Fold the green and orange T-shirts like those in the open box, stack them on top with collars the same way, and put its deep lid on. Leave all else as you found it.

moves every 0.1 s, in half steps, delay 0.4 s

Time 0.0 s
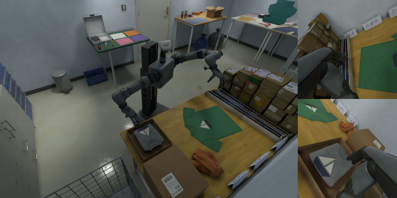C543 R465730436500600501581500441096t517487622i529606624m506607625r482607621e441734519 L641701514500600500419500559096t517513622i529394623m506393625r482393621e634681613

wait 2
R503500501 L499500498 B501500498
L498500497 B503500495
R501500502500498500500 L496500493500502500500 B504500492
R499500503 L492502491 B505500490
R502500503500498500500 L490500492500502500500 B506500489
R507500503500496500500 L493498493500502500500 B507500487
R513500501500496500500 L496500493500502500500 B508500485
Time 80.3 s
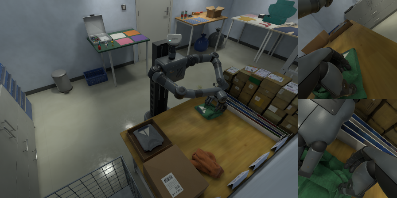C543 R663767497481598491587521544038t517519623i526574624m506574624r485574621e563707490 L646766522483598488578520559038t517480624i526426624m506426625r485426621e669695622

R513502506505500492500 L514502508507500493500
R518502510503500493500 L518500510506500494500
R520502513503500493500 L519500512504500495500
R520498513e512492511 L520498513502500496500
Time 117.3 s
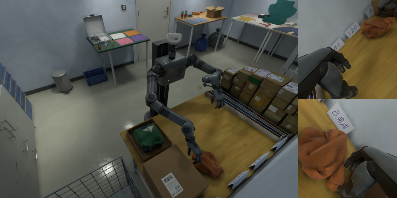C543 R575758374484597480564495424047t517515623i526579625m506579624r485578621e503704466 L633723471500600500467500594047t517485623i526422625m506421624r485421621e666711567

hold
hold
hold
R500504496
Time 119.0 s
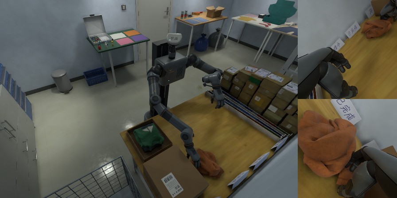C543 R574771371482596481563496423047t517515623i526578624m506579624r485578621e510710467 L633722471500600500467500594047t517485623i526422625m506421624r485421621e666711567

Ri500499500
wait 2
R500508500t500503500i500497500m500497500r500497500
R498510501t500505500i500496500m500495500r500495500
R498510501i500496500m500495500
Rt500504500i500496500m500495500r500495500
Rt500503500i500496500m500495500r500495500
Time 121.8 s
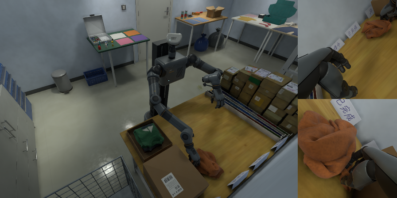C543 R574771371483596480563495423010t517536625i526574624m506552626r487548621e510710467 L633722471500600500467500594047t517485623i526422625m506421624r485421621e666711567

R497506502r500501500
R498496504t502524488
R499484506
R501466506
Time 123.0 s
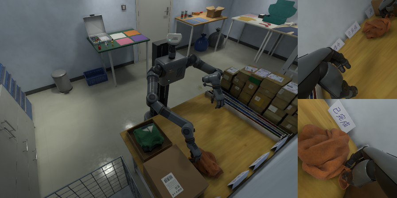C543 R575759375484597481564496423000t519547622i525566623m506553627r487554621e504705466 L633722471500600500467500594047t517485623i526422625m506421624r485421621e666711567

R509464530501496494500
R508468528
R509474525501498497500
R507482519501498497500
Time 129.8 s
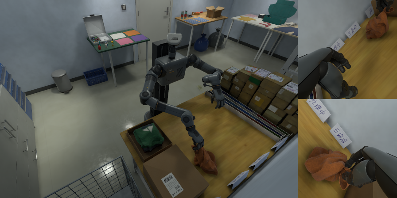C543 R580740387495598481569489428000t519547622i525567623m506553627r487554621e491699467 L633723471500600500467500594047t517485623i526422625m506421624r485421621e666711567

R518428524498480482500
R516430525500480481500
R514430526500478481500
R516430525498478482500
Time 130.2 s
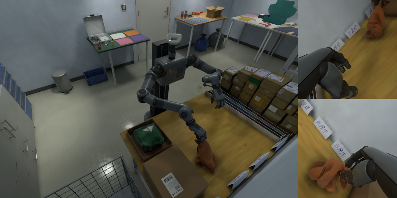C543 R584726392510598481577480439000t520547622i525567623m506553627r487554621e487695467 L633723471500600500467500594047t517485623i526422625m506421624r485421621e666711567

R516430525497478483500
R514432526497476483500
R514432529498476485500
R512432530496476486500
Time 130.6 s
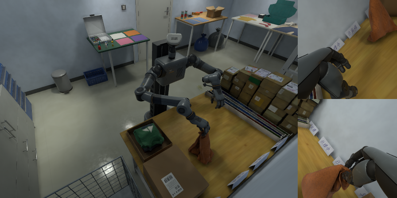C543 R588711398527595483582469452000t520548621i525567623m506553627r487554621e483691468 L633722471500600500467500594047t517485623i526422625m506421624r485421621e666711567

R512432530496476486500
R511432533498476485500e505490497
R511432533498474485500
R509432530496476486500
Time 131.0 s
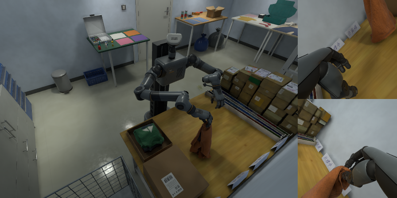C543 R591696404540591487585458468000t520548621i525567624m506553627r487554621e483689468 L633722471500600500467500594047t517485623i526422625m506421624r485421621e666711567

R510434531496476486500
R510434531498476485500
R510432531499476487500
R511432529499476487500
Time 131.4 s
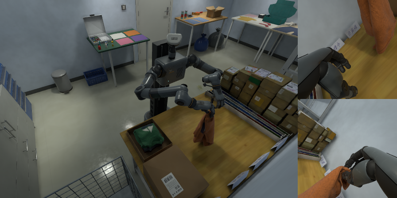C543 R594681412552585493584448486000t520548621i525567624m506553627r487554621e484688468 L633722471500600500467500594047t517485623i526422625m506421624r485421621e666711567

R511430529501474487500
R511430529503474489500e542478492
R511432529503474489500e544470491
R511430529503474486500
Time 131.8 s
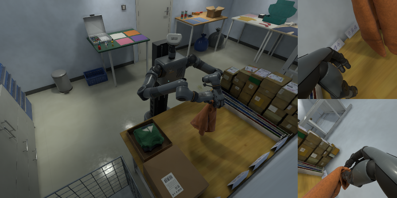C543 R597665419561579501579439501000t520549621i525568624m506553627r487554621e489687466 L633722471500600500467500594047t517485623i526422625m506421624r485421621e666711567

R510430527503476486500
R509432525504476488500
R510438524504478491500
R509446522502480492500
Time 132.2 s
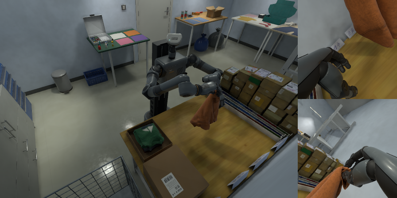C543 R599650425566573516571432516000t520549621i525568624m506553627r487554621e499683464 L633722471500600500467500594047t517485623i526422625m506421624r485421621e666711567

R505458516502486492500
R504472510501490494500
R500486504t500519490
hold
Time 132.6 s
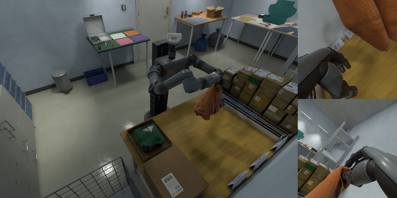C543 R601636431568567529562426525000t520549621i525568624m506553627r487554621e510676464 L633723471500600500467500594047t517485623i526422625m506421624r485421621e666711567

hold
R500500500
hold
hold
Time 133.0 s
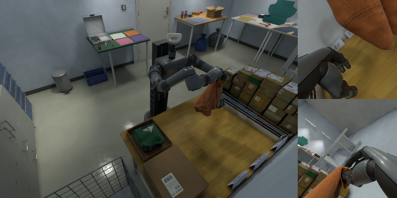C543 R602630434568565534558424529000t520549621i525568624m506553627r487554621e516671465 L633722471500600500467500594047t517485623i526422625m506421624r485421621e666711567

hold
hold
hold
hold
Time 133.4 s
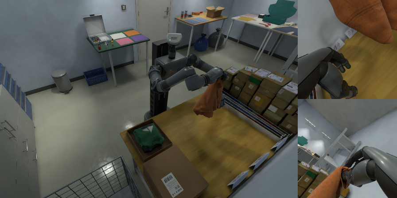C543 R602630433568565534558424529000t520549621i525568624m506553627r487554621e516671465 L633722471500600500467500594047t517485623i526422625m506421624r485421621e666711567

hold
hold
hold
hold
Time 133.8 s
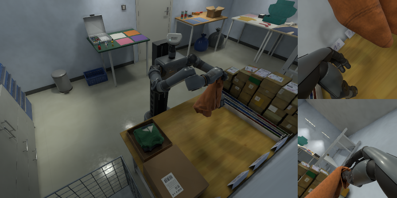C543 R602630433568565534558424529000t520549621i525568624m506553627r487554621e516671465 L633722471500600500467500594047t517485623i526422625m506421624r485421621e666711567

hold
hold
hold
hold
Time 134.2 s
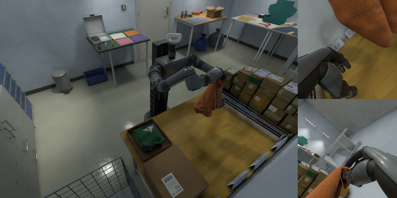C543 R602630433568565534558424529000t520549621i525568624m506553627r487554621e516671465 L633722471500600500467500594047t517485623i526422625m506421624r485421621e666711567

hold
hold
hold
hold
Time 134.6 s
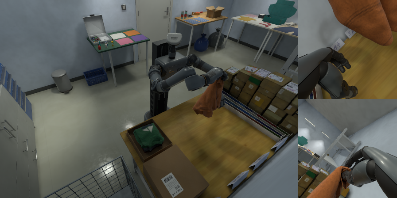C543 R602630433568565534558424529000t520549621i525568624m506553627r487554621e516671465 L633722471500600500467500594047t517485623i526422625m506421624r485421621e666711567

hold
hold
hold
hold
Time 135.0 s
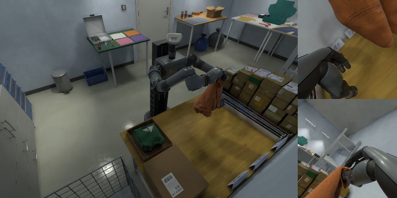C543 R602630433568565534558424529000t520549621i525568624m506553627r487554621e516671465 L633722471500600500467500594047t517485623i526422625m506421624r485421621e666711567

hold
hold
hold
hold
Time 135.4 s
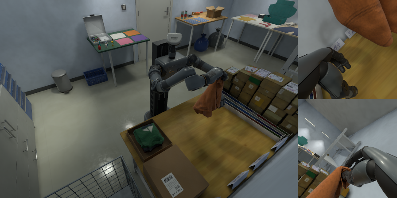C543 R602630433568565534558424529000t520549621i525568624m506553627r487554621e516671465 L633722471500600500467500594047t517485623i526422625m506421624r485421621e666711567

hold
hold
hold
hold
hold
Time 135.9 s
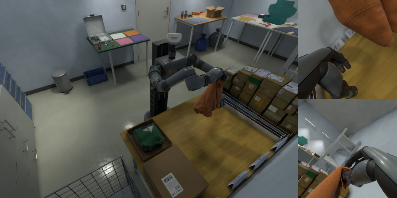C543 R602630433568565534558424529000t520549621i525568624m506553627r487554621e516671465 L633722471500600500467500594047t517485623i526422625m506421624r485421621e666711567

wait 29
L500498500
L500492500
Re492496498 L500486500e500490500
Re488494496 L498482501e500482500
R498502501e488496496 L498478501e501476502
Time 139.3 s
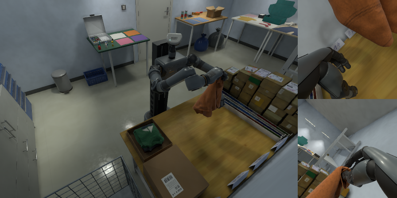C543 R602630433568565534558424529000t520549621i525568624m506553627r487554621e516671465 L633722471500600500467500594047t517485623i526422625m506421624r485421621e666711567

Re488496496 L500476500e501474502
Re488494496 L500470500e500470500
Re486492497 L500466500e500466500
Re486492497 L500462500e500464500
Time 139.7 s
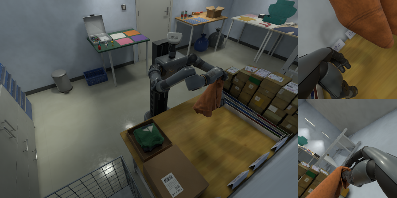C543 R602630433568565534558424529000t520549621i525568624m506553627r487554621e514670465 L633720471500600500467500594047t517485623i526422625m506421624r485421621e666709567

Re486490497 L501460502e500462500
Re487490499 L499460503e500462500
Re487488499 L498458501e499460498
Re488486500 L500456500e499458498
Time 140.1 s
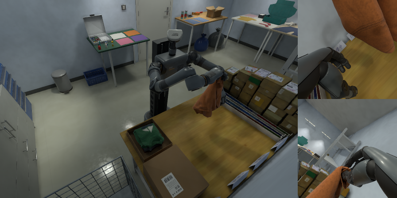C543 R602631434568565534558424529000t520549621i525568624m506553627r487554621e512669464 L633713471500600500467500594047t517485623i526422625m506421624r485421621e666702567

Re488486500 L500458500e500458500
Re488484500 L500458500e500458500
Re488482503 L500460500e500458500
Re489482502 L500462500e501460502
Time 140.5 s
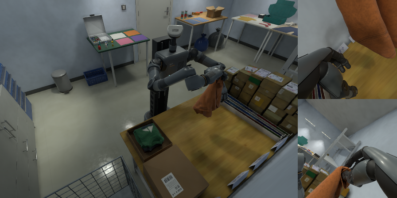C543 R602631434569564534558424529000t520549621i525568624m506553627r487554621e508667463 L633704471500600500467500594047t517485623i526422625m506421624r485421621e666693567

R500498500e490484504 L501466502e501462502
Re492484503 L500468500e499466503
Re494486501 L498474501e498472501
Re494490501 L498478501e500478500
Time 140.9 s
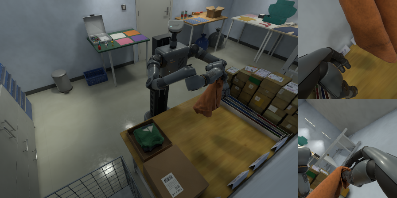C543 R602631433569564534558423529000t520549621i525568624m506553627r487554621e506663463 L633695471500600500467500594047t517485623i526422625m506421624r485421621e666684567

Re497492502 L500482500e500484500
R501496502 L502486499e500488500
L501492502e500492500
hold
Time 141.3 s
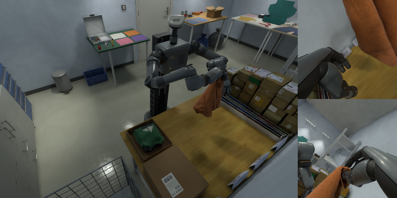C543 R602630433569564534558424529000t520549621i525568624m506553627r487554621e504660464 L633688471500600500467500594047t517485623i526422625m506421624r485421621e666676567

hold
hold
hold
hold
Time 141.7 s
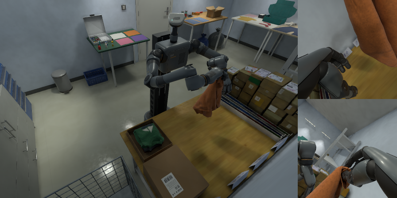C543 R602630434569564534558424529000t520549621i525568624m506553627r487554621e503659464 L633685471500600500467500594047t517485623i526422625m506421624r485421621e666674567

hold
R494504506498496504500 L501502502499498503500t500505500i501494500m500495500r499495500
R490508511494492509500 L502506503497496507500t500507500i501492500m500492500r499492500
R486512516490488514500 L504510507496496509500
R482516521486484518500 L508512509495494510500
R482518523484484520500 L508512509494494513500m500499500
R483516522486484518500 L508512509494494513500t500501500
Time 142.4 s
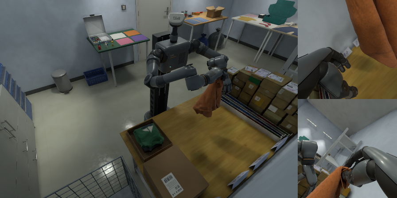C543 R601631434567566535559425531000t520549621i525568624m506553627r487554621e503659464 L633685471499600499466500594052t517488624i527418625m506419625r484419621e666674568

R484516520486482518500 L506514510496492512500
R485516517486482518500 L505514508496492512500
R486514516486484518500 L506514506494494513500
R488514515485484521500 L506514506494494513500
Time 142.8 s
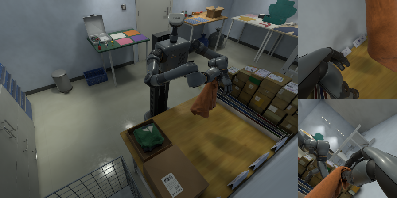C543 R597635438554578533563437545000t521549621i525568624m506552627r487554621e503656464 L634688472490599495462501593062t517492623i527414625m506414624r484414621e666677572

R490512514485484521500 L504514507494492513500
R490510511486484518500 L504514507496492512500
R493508507486482518500 L503514505495494510500
R493508504484482520500 L502514503493494511500
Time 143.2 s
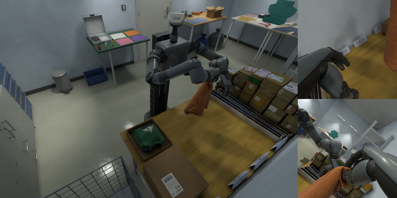C543 R593639442538588530564452560000t521549621i525568624m506552627r487554621e505652463 L636691474481598490457501590062t517493623i527414625m506414624r484414621e666681578

R497508502482484516500 L504514502494494513500
R498506501481484512500e517474501 L504514502494494513500
R497504499480482510500e509466504 L501516502491494513500
R496504500479482511500 L499516503491494513500
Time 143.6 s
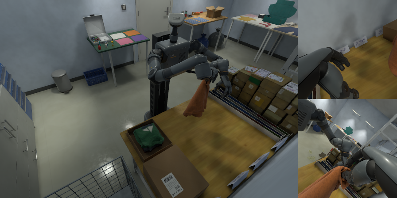C543 R591642443521595523561469573000t521549621i525568624m506552627r487554621e510647463 L636694475473595485452501588062t517493623i527414625m506414624r484414621e665685583

R498504501479484511500e508468505 L499516503491494513500
R498504501478484509500e502462503 L501516502491494513500
R497502499478484509500e503468505 L501516502491494513500
R497504499478482509500e501468506 L501516502491494513500
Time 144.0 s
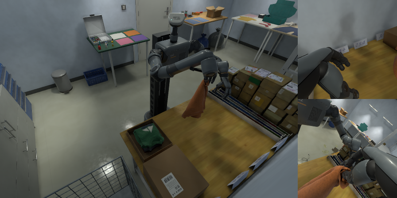C543 R589644443510599511553486583000t521549621i525568624m506552627r487554621e514642464 L636698475465591478448501586062t517493623i527414625m506414624r484413621e664690587

R499504498479482511500e507468507 L501516502491494513500
R498502497480484510500e504470507 L501516502493494511500
R498504497479484508500e501470506 L499516503493494511500
R498504497478482509500e498472508 L500516500491494513500
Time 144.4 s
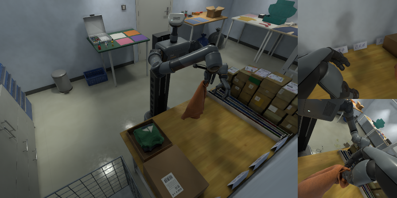C543 R589645442502600494543504590000t521549621i525568624m506552627r487554621e515635465 L636701475457585470444501583062t517493623i527414625m506414624r484413621e661695592

R497504499478482509500e500474507 L500516500491494513500
R499502498478482509500e498472508 L501516502491494513500
R499502498479484508500e496472509 L499516503491494513500
R496504498479484508500e492474510 L499516503491494513500
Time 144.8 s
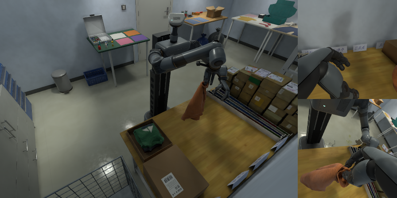C543 R588646441497598478529522593000t521549621i525568624m506552627r487554621e515628466 L636704475451579463440501580062t517493623i527414625m506414624r484413621e658699597

R495504496477482505500 L501514502490494511500
R495502496478482499500 L501514502490494511500
R495504496477482498500 L498516501489494512500
R497504495477482498500 L497514499489494512500
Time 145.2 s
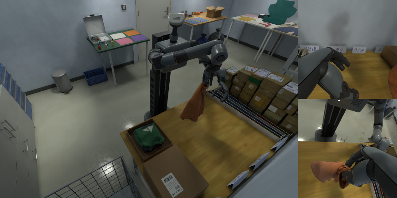C543 R588646440495592462515538591000t521549621i525568624m506552627r487554621e515622468 L636708475446571456437500578062t517493623i527414625m506414624r484413621e654703601

R496504493477482498500 L498514501489494512500
R497504492477482498500 L498514501490494511500
R497502492477482498500 L496516500490494511500
R497502492477482498500 L497514499489494512500
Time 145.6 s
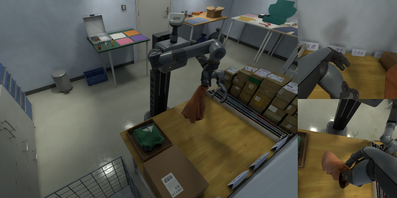C543 R587647438501584446503554584000t521550621i525568624m506552627r487554621e511620469 L636711475442563448433501575062t517493623i527414625m506414624r484413621e649708605

R495504492477482498500 L497514499489494512500
R496504490477482498500e472500504 L496514500489494512500
R499502491477482498500e473498505 L496512500489492512500
R499502491479482497500 L497514499490492511500
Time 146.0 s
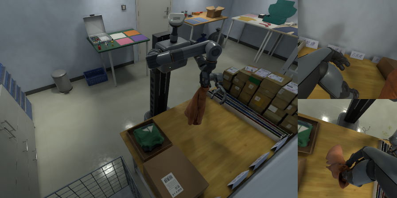C543 R587647436511574433493568573000t521550621i525568624m506551627r487554621e506621468 L636714475440553440430501571062t517493623i527414625m506414624r484413621e642712608

R498502489480484498500 L497512499491494508500
R498502489482488497500 L497510499491496508500
R497502492487490499500 L497508499493496507500
R498502497490492499500 L497506499496498505500
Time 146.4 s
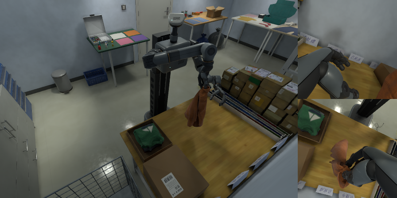C543 R587648433523561424485579559000t521550621i525567624m506551626r487554621e500621469 L635716474439542433426500567062t517493623i527414625m506414624r484413621e635716611

R499500498
hold
hold
hold
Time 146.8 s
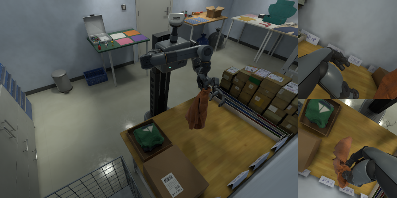C543 R587648431531551420482586548000t521550621i525567624m506551626r487554621e496623469 L634718474439535429424501565062t517493623i527414625m506414624r484413621e629718612

hold
hold
hold
hold
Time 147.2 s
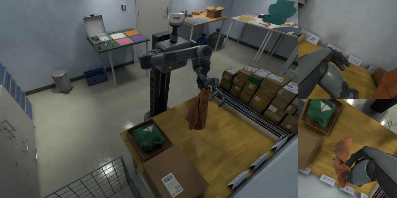C543 R587648431532550419481587546000t521550621i525567624m506551626r487554621e495623469 L634718474439534429424500565062t517493623i527414625m506414624r484413621e629719612

hold
hold
hold
hold
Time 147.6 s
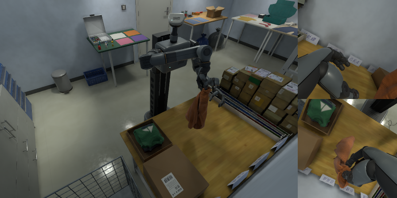C543 R587648431532550419482587546000t521550621i525567624m506551626r487554621e495623469 L634718474439535429424500565062t517493623i527414625m506414624r484413621e629719612

hold
hold
hold
hold
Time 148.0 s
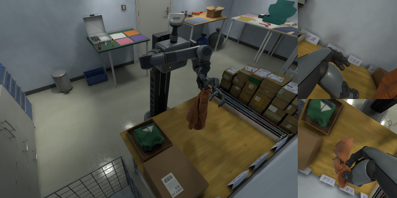C543 R587648431532550420482587546000t521550621i525567624m506551626r487554621e495623469 L634718474439535429424500565062t517493623i527414625m506414624r484413621e629719612

hold
hold
hold
hold
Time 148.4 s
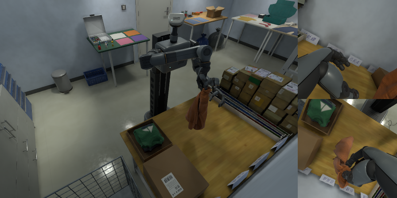C543 R587648431532550420482587546000t521550621i525567624m506551626r487554621e495623469 L634718474439535429424500565062t517493623i527414625m506414624r484413621e629719612

L499498503498506501500
L498496504499514503500
L495494508499520503500e582450510
L495494510499526503500e601428510
L496494512498530504500e610408502
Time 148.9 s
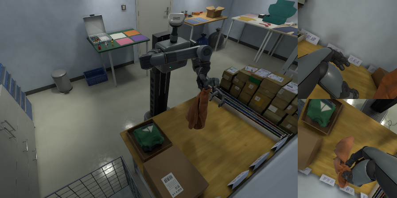C543 R587648431532550420482587546000t521550621i525567624m506551626r487554621e495623469 L634718474438534429424500566062t517493623i527414625m506414624r484413621e629719612

L492494510498530504500e615388487
L488494507499526503500
L507500507503516501500e580382469
L514502508502512499500e536438482
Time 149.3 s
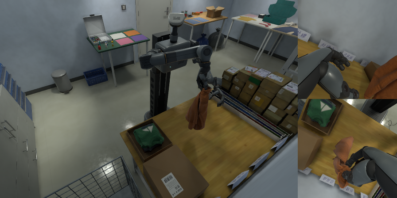C543 R587648431532550419482587546000t521550621i525567624m506551626r487554621e495623469 L633717476427532440437500577062t517493623i527414625m506414624r484413621e645709614

L503496508498518501500e495510496
L488490510499528506500
L489488512498532504500
L492490510498530504500
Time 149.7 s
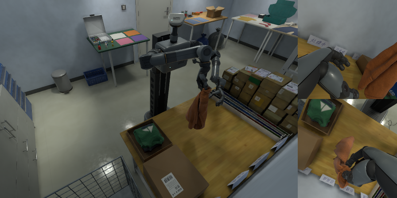C543 R587648430532550419482587546000t521550621i525567624m506551626r487554621e495623469 L632717478418531452449499586062t517493623i527414625m506414624r484413621e666685610

L494494509499528503500
L495494508499526503500
L495496508499520503500
L496496505498514501500
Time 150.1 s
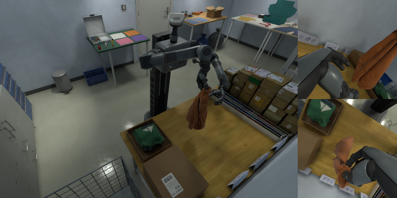C543 R587648431532550419482587546000t521550621i525567624m506551626r487554621e495623469 L630715481409528469468500595062t517493623i527414625m506414624r484413621e663690608

L498498504500508500500
L498498501500504500500
L500500500
hold
